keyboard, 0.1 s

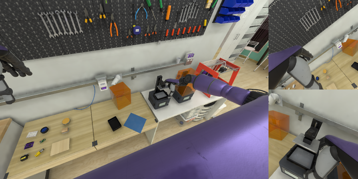R 364 864 855, -26 96 -10, -36 0 93, 117, tips 27 10 218, 42 154 219, 11 154 219, -18 70 116, -37 68 105. L -542 322 374, 0 100 0, 36 0 -93, 168, tips 26 19 216, 37 -182 218, 7 -183 219, -22 -184 213, -49 -181 180. Camera 1788, 0 69 72, 100 -1 0

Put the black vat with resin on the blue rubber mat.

R> x7 thumb 0 5 0 index 0 -6 0 middle 0 -5 0
